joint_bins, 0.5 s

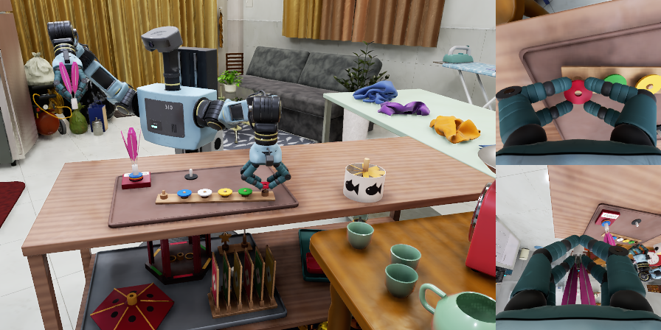R joints 140 16 -109 65 -41 70 83, 538 21 1082, 36 50 -79, -82 58 0, 0, tips 19 -5 130, 19 8 131, -19 10 132, -19 -11 132. L joints 134 65 -130 46 -78 102 -81, 444 619 875, 0 0 -100, 54 -84 0, 14, tips 19 14 108, 19 -15 108, -19 -15 108, -19 15 108. Torso joints 458. Base. Camera 1309 1039 1332, -81 -44 -37, -48 88 0

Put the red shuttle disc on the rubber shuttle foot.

128 128 128 128 128 128 128 0 128 128 128 128 128 128 128 128 128 128 128 128 160 151 137 212 121 147 194 0 128 127 128 128 129 128 128 128 128 128 127 128 128 128 128 128
